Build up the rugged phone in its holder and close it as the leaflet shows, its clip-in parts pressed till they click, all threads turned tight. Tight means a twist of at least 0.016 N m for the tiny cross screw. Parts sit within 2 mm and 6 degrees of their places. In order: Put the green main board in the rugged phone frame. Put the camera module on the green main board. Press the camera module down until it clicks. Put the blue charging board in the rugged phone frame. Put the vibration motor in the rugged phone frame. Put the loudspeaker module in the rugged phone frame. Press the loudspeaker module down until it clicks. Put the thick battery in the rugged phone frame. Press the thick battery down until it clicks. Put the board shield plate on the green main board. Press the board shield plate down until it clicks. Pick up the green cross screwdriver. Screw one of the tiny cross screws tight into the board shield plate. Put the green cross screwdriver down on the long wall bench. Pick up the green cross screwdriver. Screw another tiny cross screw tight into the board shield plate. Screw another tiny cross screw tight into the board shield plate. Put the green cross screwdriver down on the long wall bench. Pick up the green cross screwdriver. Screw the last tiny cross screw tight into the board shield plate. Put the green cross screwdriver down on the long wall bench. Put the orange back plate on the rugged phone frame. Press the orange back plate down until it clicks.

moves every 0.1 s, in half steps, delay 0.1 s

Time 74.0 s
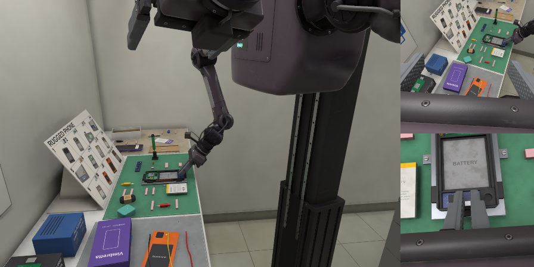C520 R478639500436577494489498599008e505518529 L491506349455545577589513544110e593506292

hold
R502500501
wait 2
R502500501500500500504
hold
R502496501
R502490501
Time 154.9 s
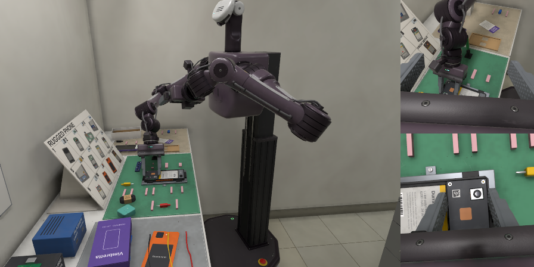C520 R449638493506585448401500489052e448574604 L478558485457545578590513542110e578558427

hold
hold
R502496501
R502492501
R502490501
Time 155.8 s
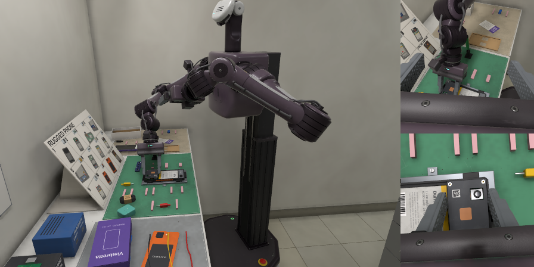C520 R449636493507585448401501489052e447573604 L478558485457545578590513542110e578558427

R502504501
R501506503
R501504503
hold
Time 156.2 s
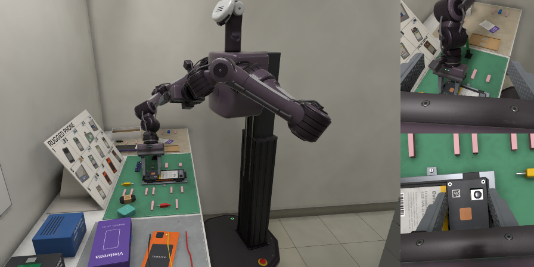C520 R449638493507585448401501489052e448574604 L478558485457545578590513542110e578558427

R501500503
hold
hold
R501498503499500502506
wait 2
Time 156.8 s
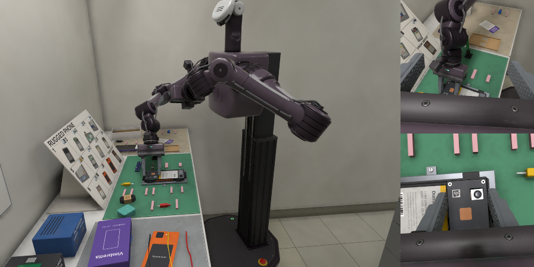C520 R449638493506585448401500488052e448574604 L478558485457545578590513542110e578558427

hold
hold
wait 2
R501496503
R501494503
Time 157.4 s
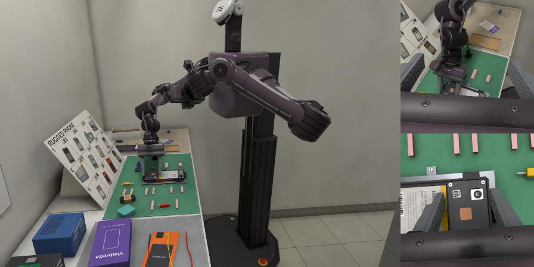C520 R449638493506585448401500489058e448574604 L478558485457545578590513542110e578558427

R503496510
R503498514
R503498510
R502498505
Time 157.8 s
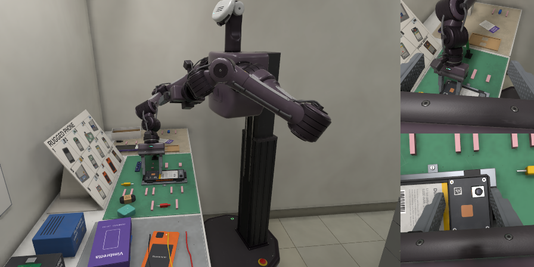C520 R449637494506585448401500489058e448574605 L478558485457545578590513542110e578558427

hold
R501500503500500500477
hold
hold
hold
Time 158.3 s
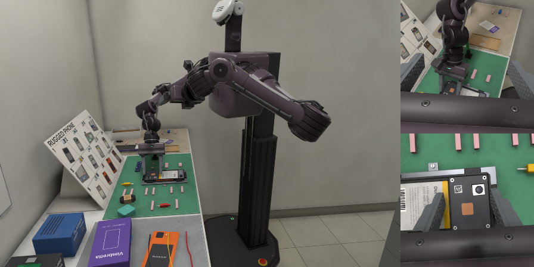C520 R449637495506585448401500489058e448574605 L478558485457545578590513542110e578558427

hold
hold
hold
R501500503
R501504503
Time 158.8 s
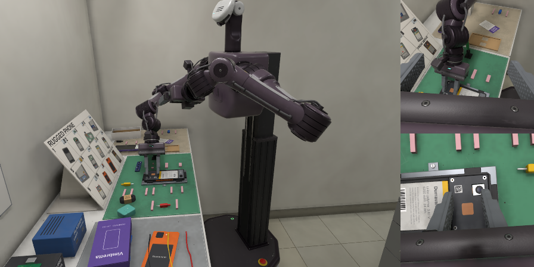C520 R449637495506585448401500489035e448574605 L478558485457545578590513542110e578558427

R501508503
R501508503
R501510503
R500514504
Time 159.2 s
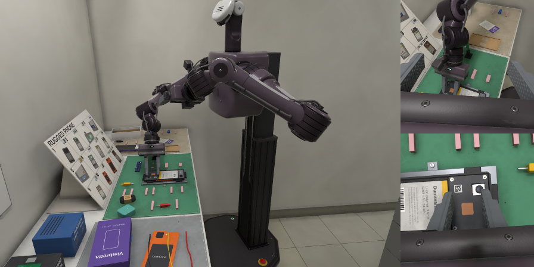C520 R449638495506585447401500489035e448574606 L478558485457545578590513542110e578558427

R500516504
R500518504
hold
R500520504
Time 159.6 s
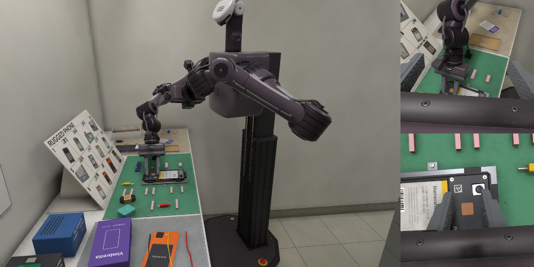C520 R449638495506584447401500489035e448574606 L478558485457545578590513542110e578558427

hold
hold
R500522504
R500526504
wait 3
R500506504
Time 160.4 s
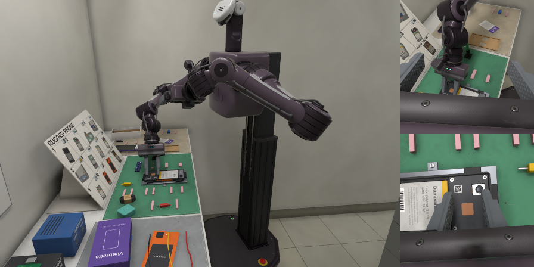C520 R449638495507584446401501488036e448574606 L478558485457545578590513542110e578558426

R506486507504500501506
R529470513501500503500
R554462522499500502510
R570476529
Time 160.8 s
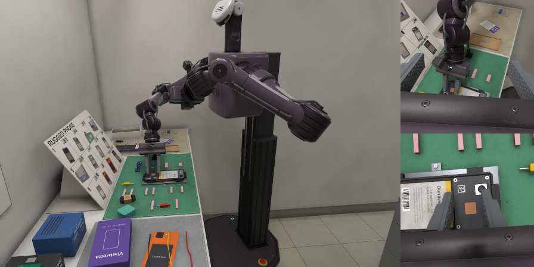C520 R453635496507585448401501489035e448573608 L477558485457545578590513542110e578558427

R573494527
R557508519
R536510513
R518508509500500500500
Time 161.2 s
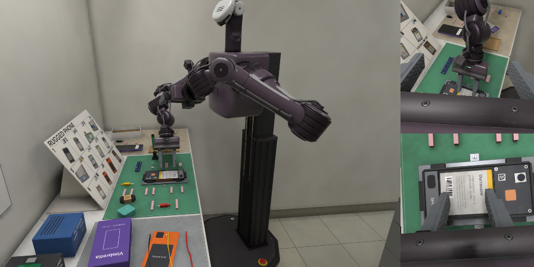C520 R466633501506585448401500489045e449575611 L478558485457545578590513542110e578558427

R507502505
hold
hold
hold
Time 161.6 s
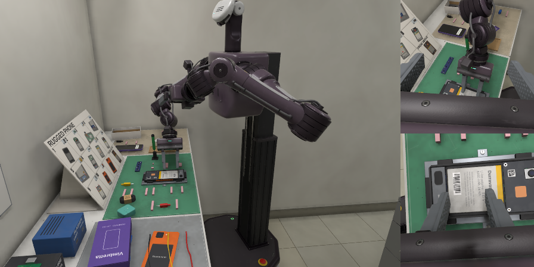C520 R468634502506585448401500489045e450576612 L478558485457545578590513542110e578558427

R500492500 L501494503
R501484503e503490499 L501484503e499482497
R501474503e504476500 L501472503e500468500
R501464503e503464499 L503464503e500458500
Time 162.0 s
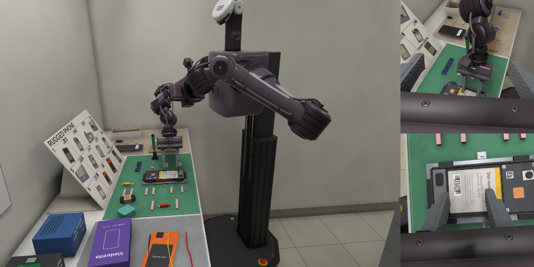C520 R468631501506585448401500489045e450573612 L477554485457545578590513542110e578555426

R501456503e499458497 L503456503e499454497
R501448503e497456497 L503448503e497452497
R501450503e499456497 L501450503e497454497
R501454503e499456497 L500454504e497454497
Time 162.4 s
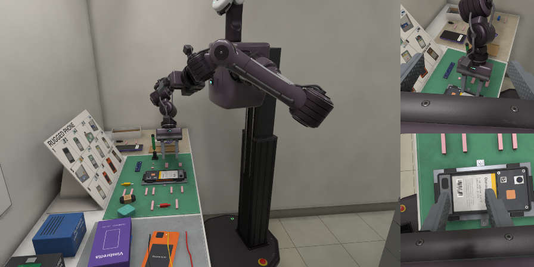C520 R468620501506585448401500489045e450563611 L478544485457545578590513542110e578545426

R501458503e499458497 L500456504e499454497
R501462503e501462498 L503460503e501456498
R501460503e501462498 L503462503e500458500
R502458501e499460497 L503458503e498458499
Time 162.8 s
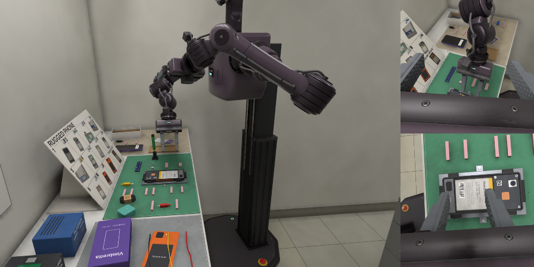C520 R468611502506585448401501489045e450555611 L478535485457545578590513542110e578536426

R502460501e499460497 L501460503e498458499
R501460503e500460500 L501460503e499456497
R501458503e500460500 L501458503e499456497
R501460503e500460500 L503460503e498456499
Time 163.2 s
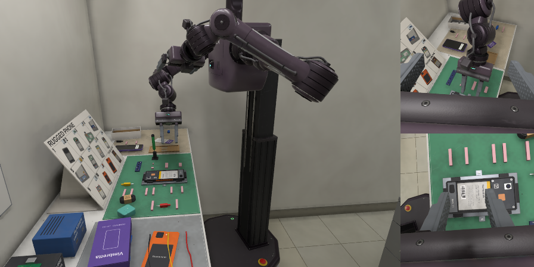C520 R468602501506585448401500489045e450545611 L478526485457545578590513542110e578527426

R503458503e500458500 L503458503e500454500
R503456503e500458500 L503456503e499452497
R501456503e498458499 L500458504e499454497
R501460503e499460497 L500460504e499456497
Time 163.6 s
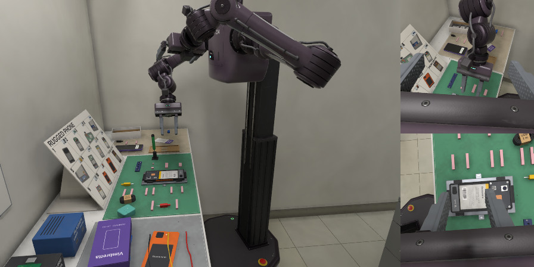C520 R468593501506585448401500489045e450536611 L478516485457545578590513542110e578518426

R501462503e501462498 L501460503e499458497
R501460503e501462498 L503460503e498458499
R501462503e500460500 L503462503e500458500
R501472503e502464501 L503472503e502460501
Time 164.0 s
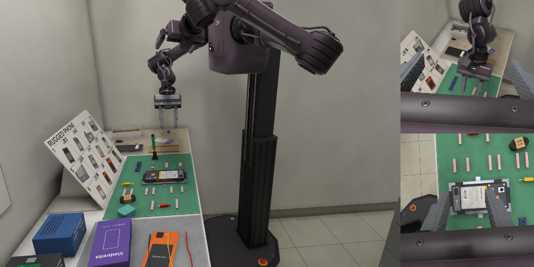C520 R468584501506585448401501489045e450527611 L478508485457545578590513542110e578509426

R501484503e502478501 L503482503e502472501
hold
hold
R501496503
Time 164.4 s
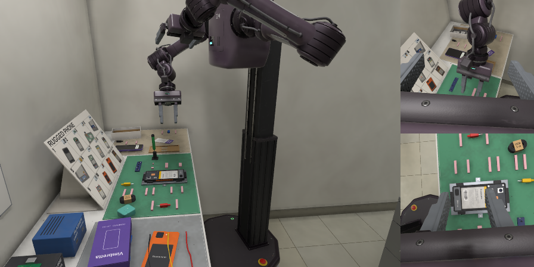C520 R468583501506585448401500489045e450524612 L478506485457545578590513542110e578506427

hold
hold
B500501500
B500508500
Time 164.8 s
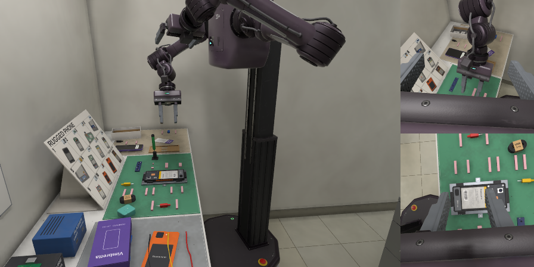C520 R468582501506585448401501489045e450524612 L478506485457545578590513542110e578506427

B500519500
B500531499
B499540499
B499546499
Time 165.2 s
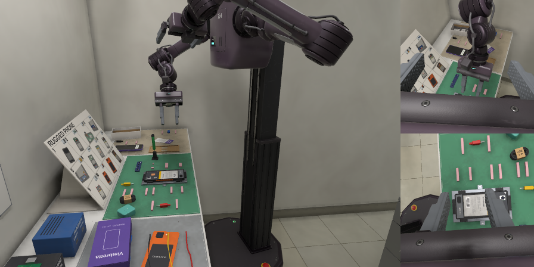C520 R472582491506585447401501489045e455524600 L481506474457545578590513542110e582506415

L507500494 B500547500
B500545499
B499538499
B499528499
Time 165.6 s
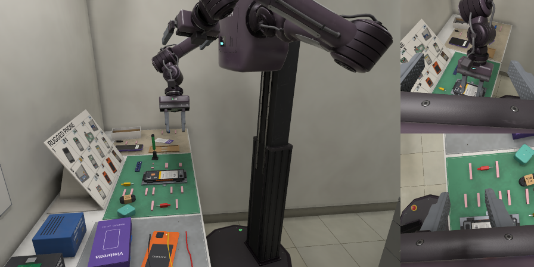C520 R479582470506585448401500489045e461524582 L488506453457545579590513542110e588506396

B500516500
hold
hold
hold
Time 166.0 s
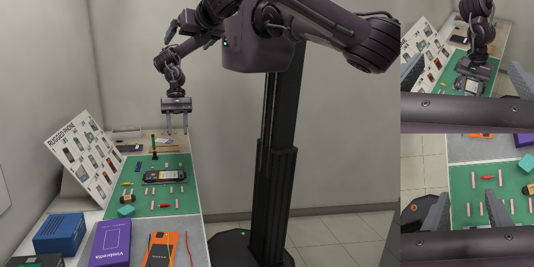C520 R480582468506585448401500489045e463524579 L489506451457545578590513541110e589506392

hold
hold
hold
hold
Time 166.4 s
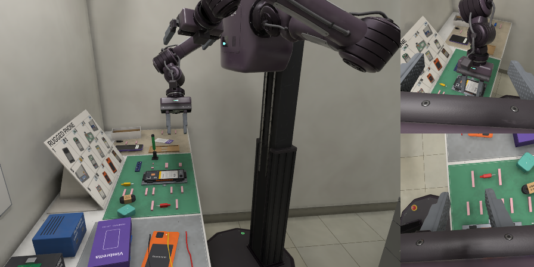C520 R480582468506585448401501489045e462524578 L489506451457545578590513542110e590506392

hold
hold
hold
R492504522503506497500
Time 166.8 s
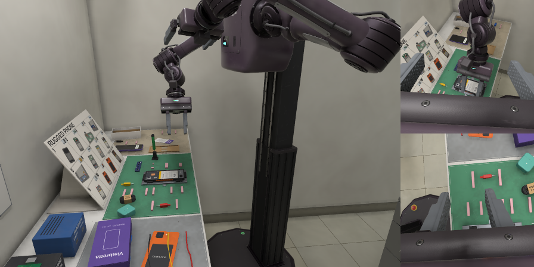C520 R480582468506585448401500489045e463524578 L489506451457545578590513541110e590506392

R479508545507514494500
R468512567509522493500
R460516583512528492500
R455518592514530490500
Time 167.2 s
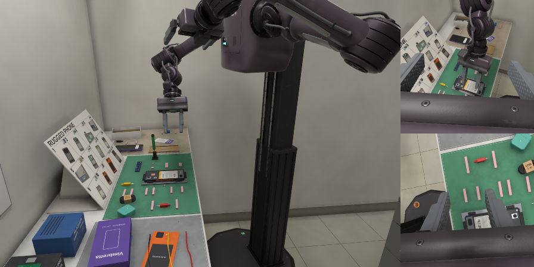C520 R473585481503588453400506505045e464522588 L489506451457545579590513542110e590506392

R455520592516530491500
R454520588515530493500
R458518585515530493500
R460518585517532494500
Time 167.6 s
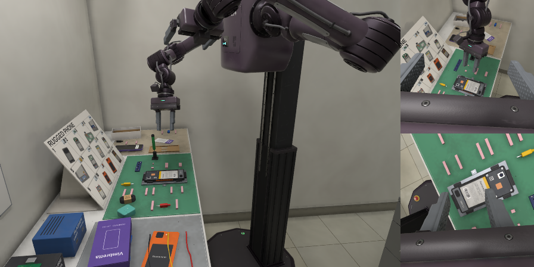C520 R464589498499593462404510527045e467519597 L489506451457545578590513542110e590506392

R461520586517530494500
R462520584517530494500
R462518584519530494500
R465518583519530494500
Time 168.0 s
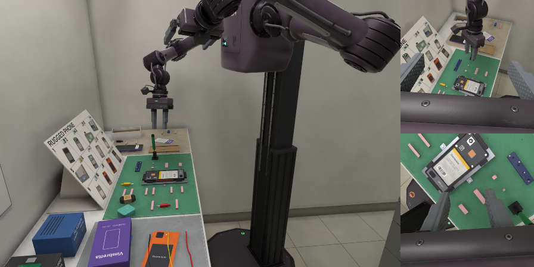C520 R454594519497597477415509552045e470515607 L489506451457545578590513542110e590506392

R465518581517530494500
R469518582517530494500
R471520583519530494500
R474526580519528494500
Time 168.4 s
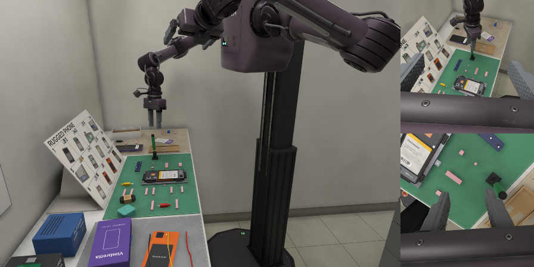C520 R446598537498600492431505572045e472513611 L489506451457545578590513542110e590506392

R478532571515524495500
R487538546510514497500
R495536519504506500500
R500520504
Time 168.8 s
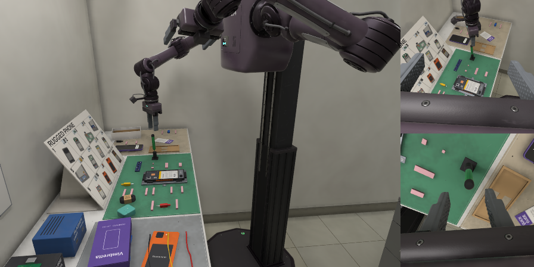C520 R443606548501600500440501580045e473514611 L489506451457545578590513542110e590506392

hold
hold
hold
hold
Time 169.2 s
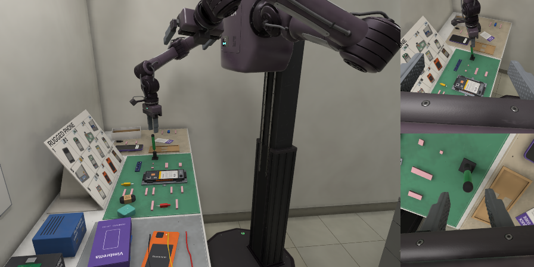C520 R443607548500600500440500580045e473514611 L489506451457545578590513542110e590506392

R498508499501500498500
R496520499501500496492
R498534499501500496500
R502544501501500498483
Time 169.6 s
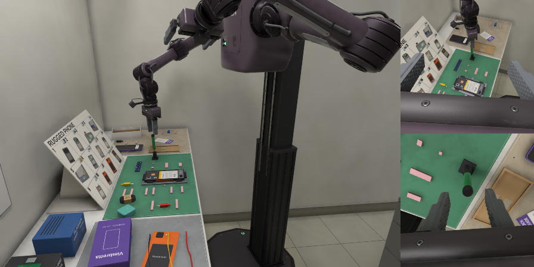C520 R442612547503600501440501580045e472516608 L489506451457545578590513542110e590506392

R502550501
R503550503500500500483
R504542501
R502530501
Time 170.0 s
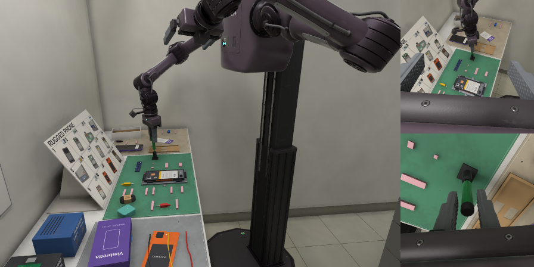C520 R442622548503600501440501580024e472520605 L489506451457545578590513542110e590506392

R502516501
hold
hold
R502498501500500500476
hold
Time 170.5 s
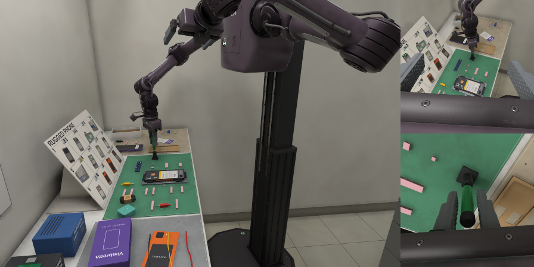C520 R442625547503600501440501580024e472521605 L489506451457545578590513542110e590506392

hold
hold
hold
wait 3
R500482500
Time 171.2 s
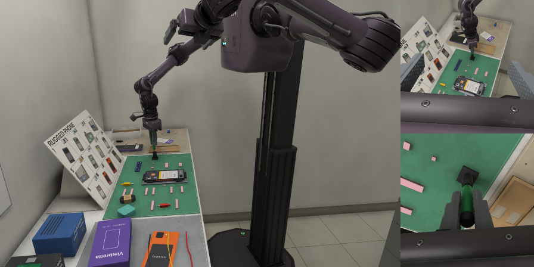C520 R442625547503600501440501580014e472521605 L489506451457545578590513542110e590506392

R500464500
R497452501
R497452497499500502500
R485468477498500506500
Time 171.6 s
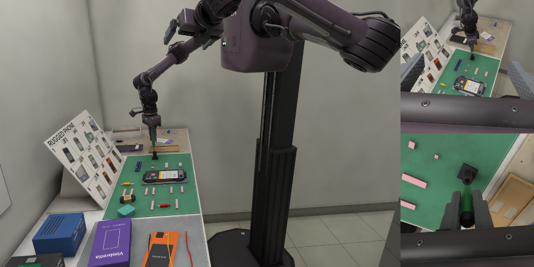C520 R442617547503600501440501580014e472518607 L489506451457545578590513541110e590506392

R469488456498500506500
R455502438499500504500
R447508431
R453510438
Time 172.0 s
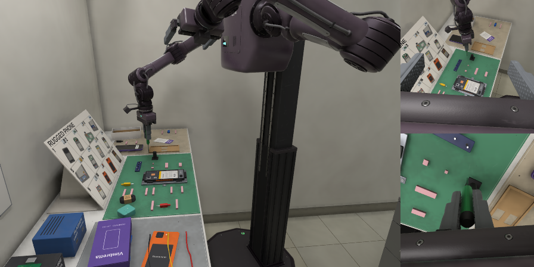C520 R434615536500600500440501580014e466521595 L489506451457545578590513542110e590506392

R463508450
R478508473
R494510493
R501508503
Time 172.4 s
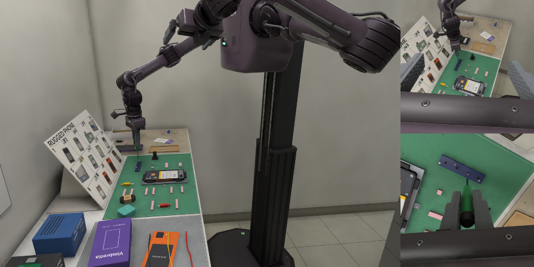C520 R426617527500600500440500580014e463522586 L489506451457545578590513542110e590506392

hold
hold
hold
hold
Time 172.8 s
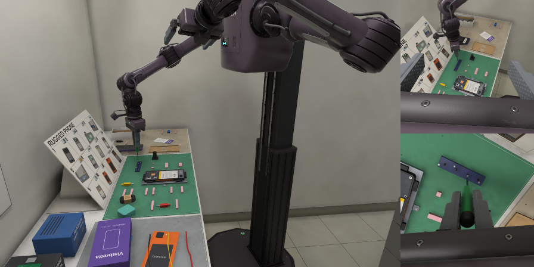C520 R426618527500600500440500580014e463522586 L489506451457545578590513541110e590506392

hold
R503504503500498500500
R505512504500496500500
R503512503500496500500
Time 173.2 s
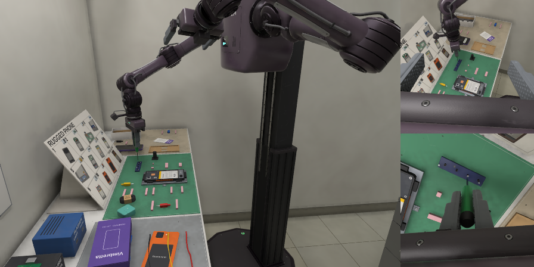C520 R427619527500600500439500579014e464523586 L489506451457545578590513542110e590506392

R501508503
R502504501
R502504501
R501504503
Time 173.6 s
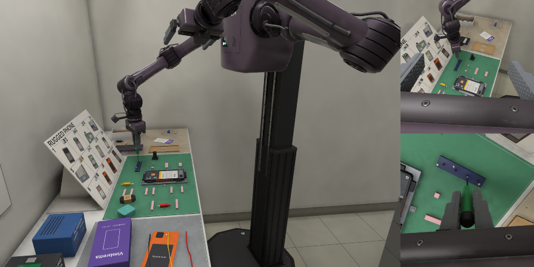C520 R427621527500600500438500578014e464523585 L489506451457545578590513542110e590506392

R501504503
hold
hold
R502498501
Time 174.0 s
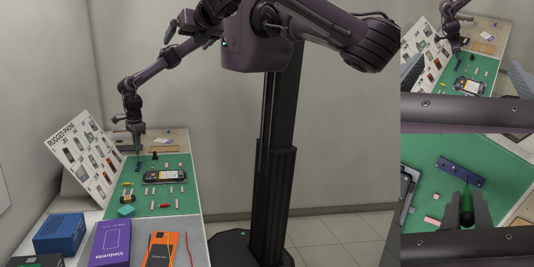C520 R427622527500600500438500579014e464524585 L489506451457545578590513542110e590506392

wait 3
R501502503
R501504503500502500500
R504502501500516500500
R504502501500522500500
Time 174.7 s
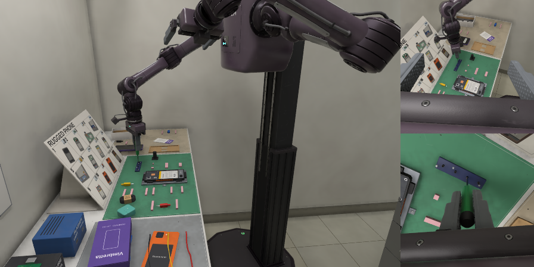C520 R427623527500600500442500582014e464524585 L489506451457545578590513542110e590506392

R503502503500488500500
R503502503500456500500
R501502503500478500500
R501502503500512500500
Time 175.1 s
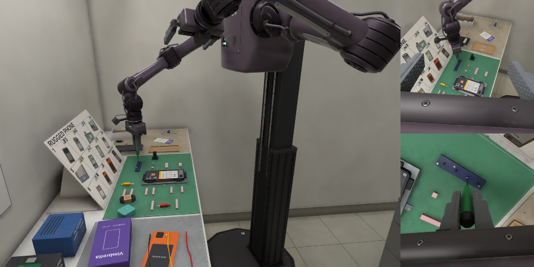C520 R427623527500600500432500574014e463523584 L489506451457545578590513542110e590506392

R501502503500518500500
hold
hold
R501500503
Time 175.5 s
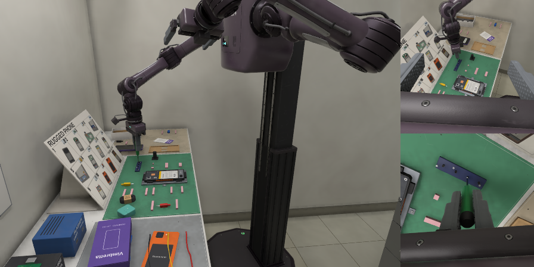C520 R427623527500600501438500579014e464524584 L489506451457545578590513542110e590506392

R501496503
R501478503
R502460501
R502468501
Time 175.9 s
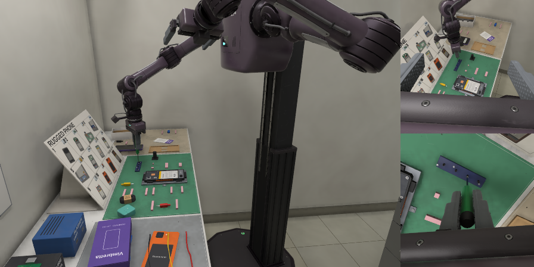C520 R427618527500600500438500579014e463522586 L489506451457545578590513542110e590506392

R501486503
hold
hold
hold
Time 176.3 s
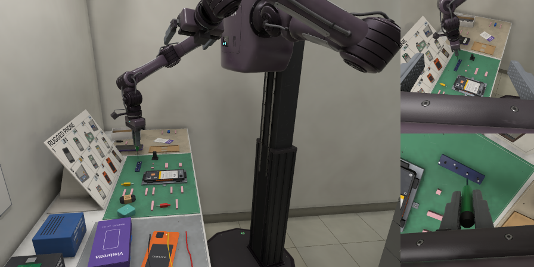C520 R427617527500600500438500579014e463522586 L489506451457545578590513542110e590506392

R501510503498496499500
R503522503498494499500
R504520501500496500500
R502510501
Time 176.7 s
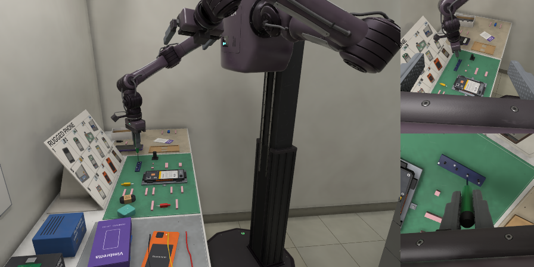C520 R427620527500600500436500577014e463523585 L489506451457545578590513542110e590506392

R501504503
R501504503
R502504501
R504504501
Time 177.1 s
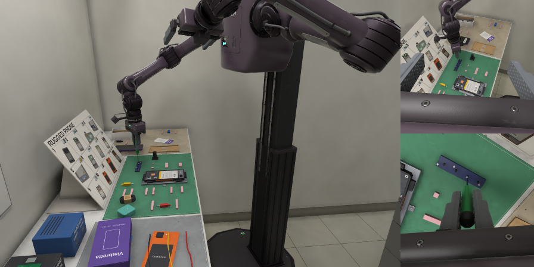C520 R427622527500600500436500577014e464523585 L489506451457545578590513542110e590506392

hold
R501500503
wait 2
R502500501
R502502501
